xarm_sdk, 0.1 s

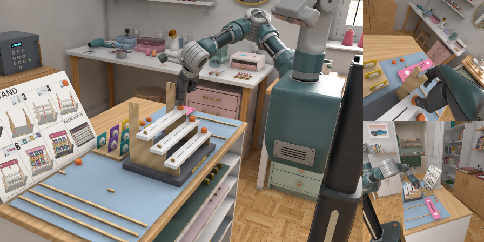R 489 -140 180, 9 4 -99, 50 -86 2, 31, tips 15 24 124, 24 70 125, 6 70 125, -10 40 66, -22 39 59. Base. Camera -57 938 624, 41 -82 -40, -89 -46 4
arm.set_servo_cartesian([489.4, -139.5, 179.9, 179.1, -5.7, 30.2])
arm.set_gripper_position(277)
arm.move_thumb(15.1, 23.6, 124.2)
arm.move_index(23.5, 69.6, 125.5)
arm.move_middle(6.2, 70.1, 125.3)
arm.move_ring(-10.4, 40.5, 65.5)
arm.move_little(-21.8, 38.7, 59.5)
base.move(0.0, 0.0, 0.0)

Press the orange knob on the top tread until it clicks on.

arm.set_servo_cartesian([488.9, -139.9, 192.1, 178.7, -5.8, 30.2])
arm.set_gripper_position(284)
arm.move_thumb(16.1, 23.0, 124.6)
arm.move_middle(6.2, 70.2, 125.3)
arm.move_ring(-10.4, 40.5, 64.8)
arm.move_little(-21.5, 38.6, 59.5)
base.move(0.1, -0.1, 0.0)
